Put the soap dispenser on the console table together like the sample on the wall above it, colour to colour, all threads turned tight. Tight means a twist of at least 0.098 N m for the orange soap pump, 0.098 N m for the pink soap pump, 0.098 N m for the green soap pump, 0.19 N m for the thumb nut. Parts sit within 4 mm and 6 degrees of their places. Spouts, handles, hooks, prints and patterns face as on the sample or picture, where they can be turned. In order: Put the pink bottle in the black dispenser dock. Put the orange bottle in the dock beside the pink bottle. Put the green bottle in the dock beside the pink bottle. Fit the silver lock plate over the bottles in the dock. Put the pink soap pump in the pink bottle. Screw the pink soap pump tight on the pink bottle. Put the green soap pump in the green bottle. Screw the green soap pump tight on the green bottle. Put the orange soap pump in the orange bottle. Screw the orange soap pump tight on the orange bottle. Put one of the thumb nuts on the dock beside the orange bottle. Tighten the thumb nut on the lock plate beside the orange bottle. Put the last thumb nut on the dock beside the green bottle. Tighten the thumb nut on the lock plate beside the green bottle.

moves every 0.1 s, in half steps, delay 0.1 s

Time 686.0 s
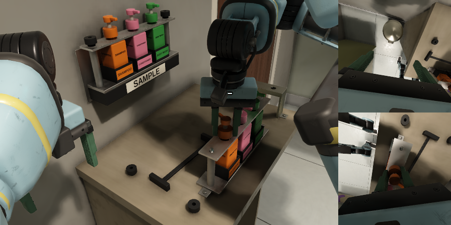C532 R526598378501600499403501524032e571544440 L451586332500600499561500579110e470546259

R500502498498602500500e506480499
R500502498498602499500
R500502498498604499500
R500502498498604500500e505480497
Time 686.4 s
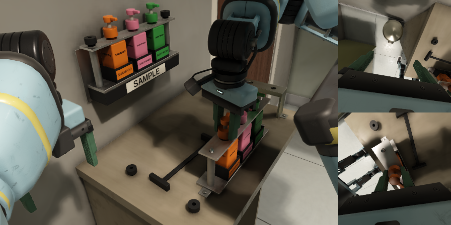C532 R526598378501600499447501585032e572540440 L451586332500600500561500579110e470546259

R500502498498602500500
R500502498498604500500
R498502500498604500500e507474494
R498502500498602500500
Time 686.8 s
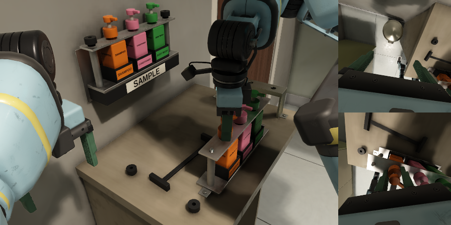C532 R526599378501600499523500597032e573535438 L451586332500600500561500579110e470546259

R498502500498602500500
R498502500500596500500
R498502500500560500500
hold
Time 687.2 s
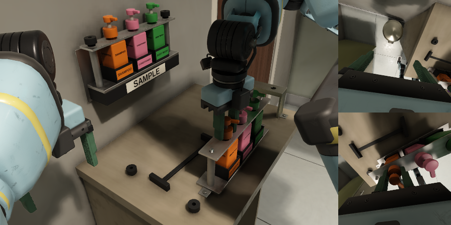C532 R526599378501600499583500555032e574530437 L451586332500600500561500579110e470546259

R498502500499504502500
hold
hold
R498502500500510500500
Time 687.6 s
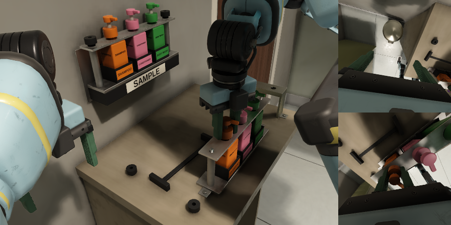C532 R526599378501600499588500547032e574529436 L451586332500600500561500579110e470546259

R498502500500522500500
R498502500499526502500
R498502500499524502500
hold
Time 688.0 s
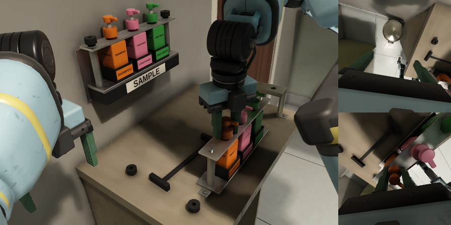C532 R526599378501600499594500535032e574528436 L451586332500600500561500579110e470546259

R498502500500506500500
hold
hold
R500500500500500500500
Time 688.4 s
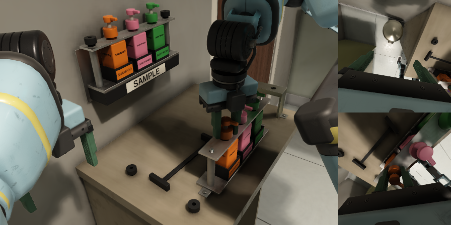C532 R526599378501600499595500530032e574528436 L451586332500600500561500579110e470546259

hold
hold
hold
R500500500500500500513
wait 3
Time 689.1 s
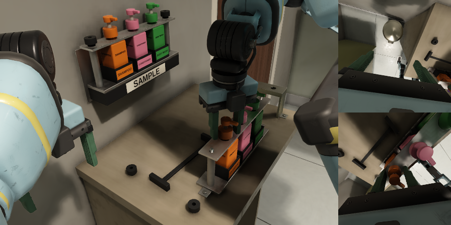C532 R526599378501600499595500530045e574528436 L451586332500600500561500579110e470546259

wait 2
R500490500
R500476500500502500500
R498454500
R496436501500498502500
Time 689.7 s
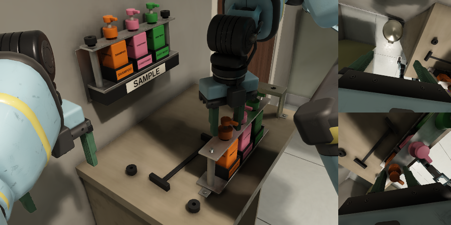C532 R526595378501600499596500529045e575527436 L451586332500600500561500579110e470546259

R476430495499478504500
R453440493499456506497
R430480490502436508500
R415522487502422510500
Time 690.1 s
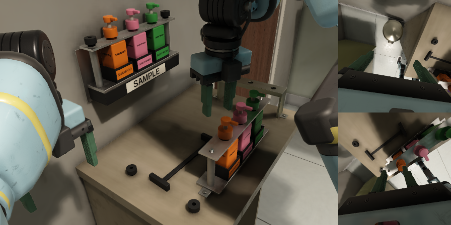C532 R519581377497600498586503550042e575524434 L451586332500600500561500579110e470546259

R410546484505416511500
R408550487505416513500e449544467
R410550486507418513500e455542465
R411552488509420512500
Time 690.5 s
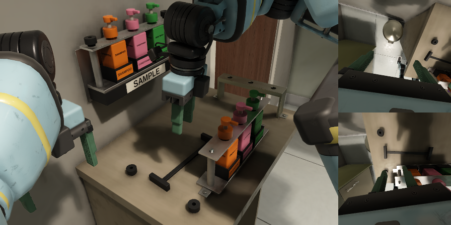C532 R499590374490599497540506591042e563533427 L451586332500600500561500579110e470546259

R409552497509428512500
R410552509507442511500
R420556525506464507500
R432560535503484505500
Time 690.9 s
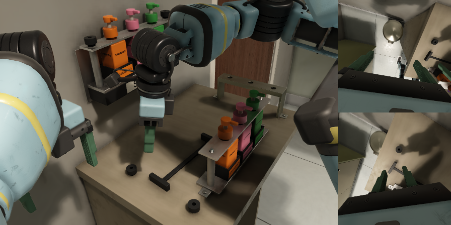C532 R480602375485599497493502600042e554544419 L451586332500600499561500579110e470546259

R451566528
R467568516
R481554507
R492532500
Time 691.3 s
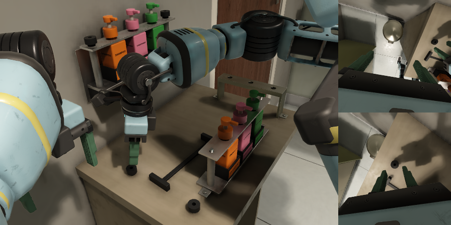C532 R471616380484599497489501599042e550554414 L451586332500600500561500579110e470546259

R498514500
hold
hold
hold
R498508500
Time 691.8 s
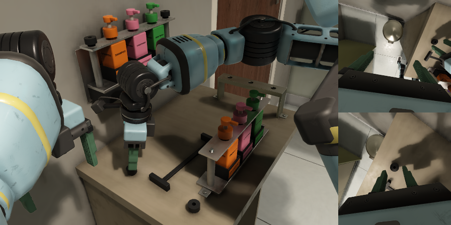C532 R470618380483599497489501599042e549556413 L451586332500600500561500579110e470546259

R496518501500498500500
R496528499
R493534497
R493530497
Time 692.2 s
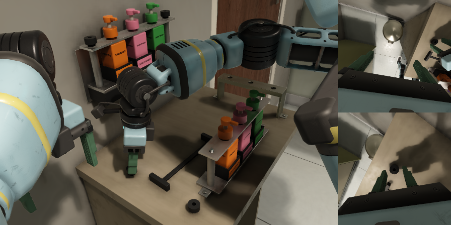C532 R470623380483599497488501599042e549558412 L451586332500600500561500579110e470546259

R496520499
R500512500
hold
hold
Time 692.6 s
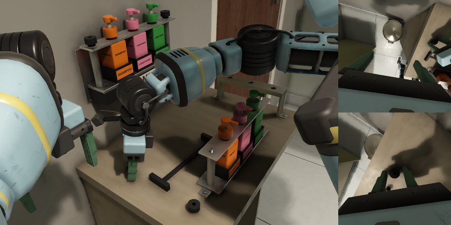C532 R469627380483599497488501599042e548561411 L451586332500600500561500579110e470546259

R498500500500500500479
hold
R500500500
hold
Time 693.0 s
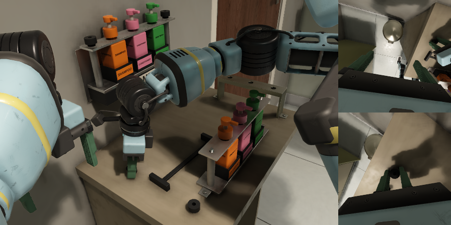C532 R469627380483599497488501599026e548561411 L451586332500600500561500579110e470546259

hold
R500500500500500500493
R500500500500500500504
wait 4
R500488500
R502474500500498500500
R510452498500494500500
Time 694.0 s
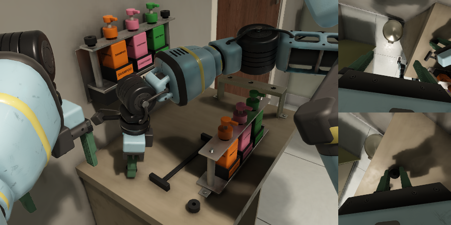C532 R469625380483599497488501599026e548561411 L451586332500600500561500579110e470546259

R521434495500488498500
R540426488501474498500
R562430483501462498500
R579442479501452498500
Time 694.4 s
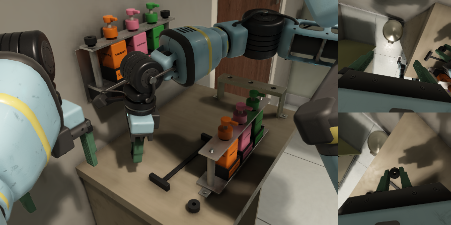C532 R475611378484599495473501596026e551553416 L451586332500600500561500579110e470546259

R591452476499444496500
R594458474499442496500
R594460474500442498500e534476541
R593460474498442499500e533476535
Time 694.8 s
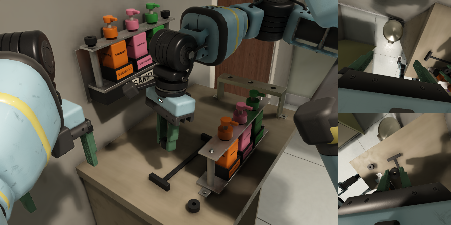C532 R495600372488599490437501578026e558547427 L451586332500600500561500579110e470546259

R591462474498442499500
R581468477498448500500
R565478480498460500500
R540498488498474500500
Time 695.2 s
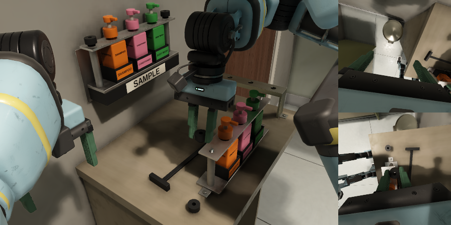C532 R513592367492599485412501547026e565542434 L451586332500600500561500579110e470546259

R518514496498488500500
R506512499500496498500
hold
R500500498500500500500
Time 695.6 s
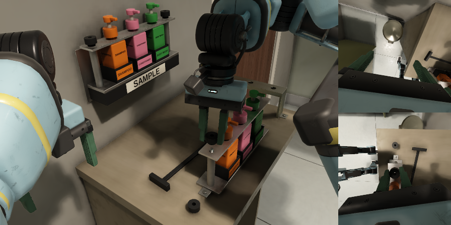C532 R517594366494598483408501539026e567544436 L451586332500600500561500579110e470546259

hold
R500502500
R500510500
R500518500
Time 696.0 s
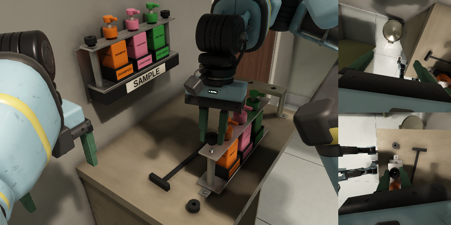C532 R517594366494598483408501539026e567544436 L451586332500600500561500579110e470546259

R500520500
R500518500
R500516500
R500514500
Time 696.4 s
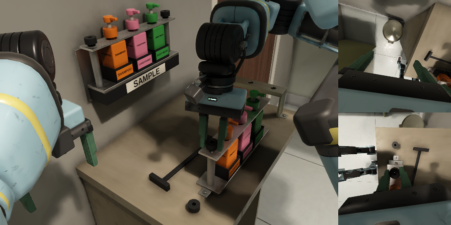C532 R517598366494598483408501539026e566546436 L451586332500600500561500579110e470546259

hold
hold
hold
R500500500
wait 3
R500500500500500500513
hold
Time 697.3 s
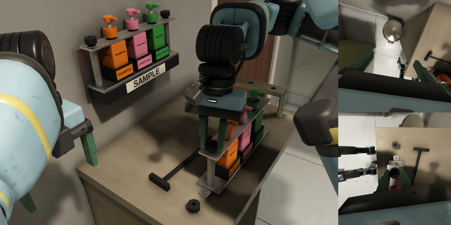C532 R517599366494598483408501539026e566547436 L451586332500600500561500579110e470546259

hold
hold
R500502500502492501500
R500504502507476503500
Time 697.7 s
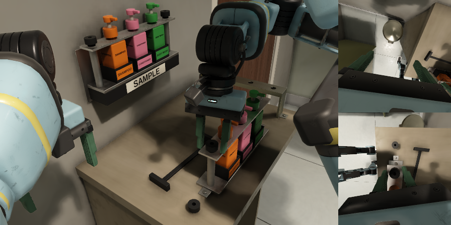C532 R517599366494598483408501539039e566547436 L451586332500600500561500579110e470546259

R500504502513454501500
R500500500519428502500
R500498500521410501500
R500498502516404500500
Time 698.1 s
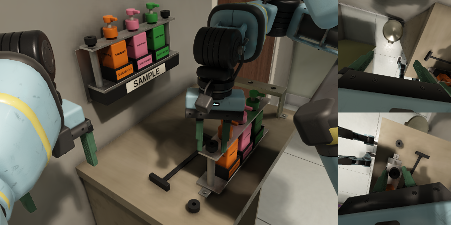C532 R517599366497599490400498506039e564547433 L451586332500600500561500579110e470546259

R500498502512402499500e485500481
R500500500506398499500
R500500500502396500500
R500500500500396500500
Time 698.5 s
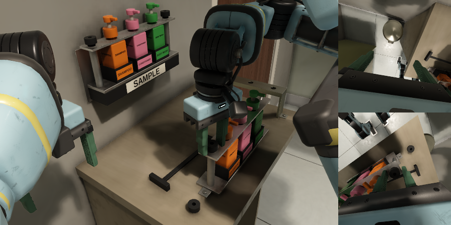C532 R517599366501600499423500436039e560547430 L451586332500600499561500579110e470546259

R500500500500396500500e498508500
R500500500500398502500
R500500500500396502500
R500500500500396500500
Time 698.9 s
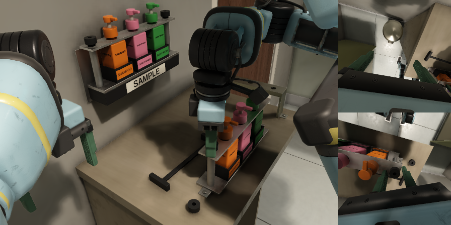C532 R517599366501600499490499400039e560550430 L451586332500600500561500579110e470546259

R500500498500406500500
R500500500500426500500
R500500500500452500483
R500500500500478500500
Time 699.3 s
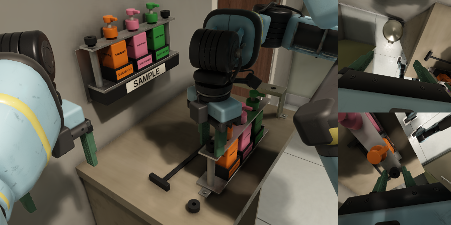C532 R517599366501600499556499417039e559553430 L451586332500600500561500579110e470546259

hold
R500500500500500500495
hold
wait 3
R500500500500544500500
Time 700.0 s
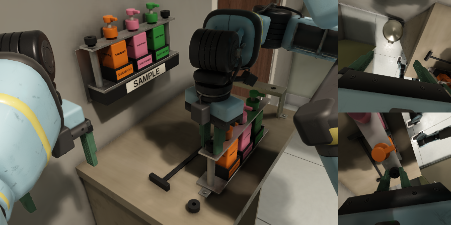C532 R517599366501600499564499423025e559553430 L451586332500600500561500579110e470546259

R500500500500588500500e502484500
R500502500500604500500
R500502500500604500500
R500502500500606498500
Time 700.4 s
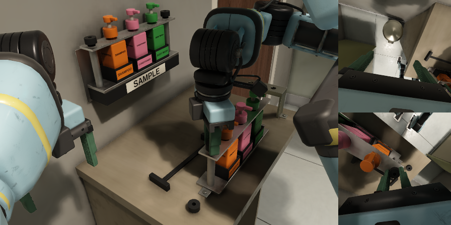C532 R517599366500600499507499400025e560551430 L451586332500600500561500579110e470546259

R500502500500606498500
R500502500500606498500e504484501
R500502500500606498500
R500502500500604498500
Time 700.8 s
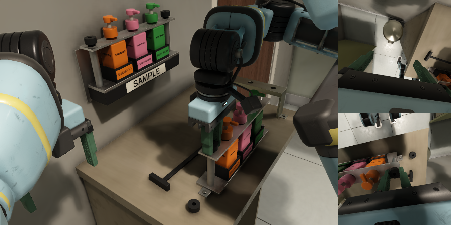C532 R517599366500600499433499426025e560548430 L451586332500600500561500579110e470546259

R500502500500604498500
R500502500500606498500e503478497
R500502500500606498500
R500502500500606500500
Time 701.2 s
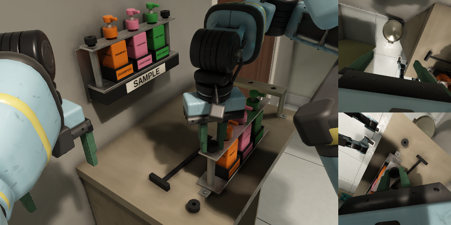C532 R517599366500600499400500495025e561544430 L451586332500600500561500579110e470546259

R500502500500606500500
R500502500500606498500
R500502500500606500500
R500502500500606500500e505478497
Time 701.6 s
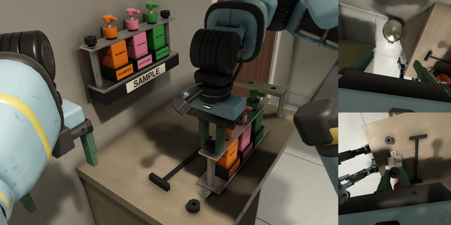C532 R517599366500600499427501568025e562541429 L451586332500600500561500579110e470546259

R500502500498604500500
R500502500500606500500
R500502500500606498500e504474491
R500502500500606500500
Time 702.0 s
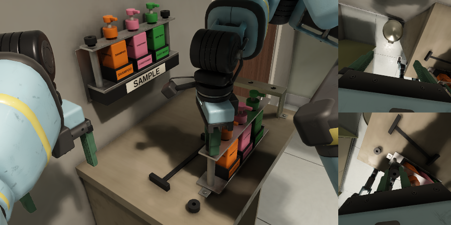C532 R517599366500600500498500600025e562536428 L451586332500600500561500579110e470546259

R500502500500604500500
R500502500498604500500
R500502500500606500500
R500502500500606500500e507470488
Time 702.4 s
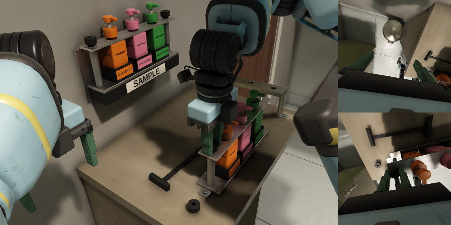C532 R517599366500600500570500572025e564531426 L451586332500600500561500579110e470546259

R500502500498606500500
R500502500498604500500
R500502500500598500500
R500502500500562500500
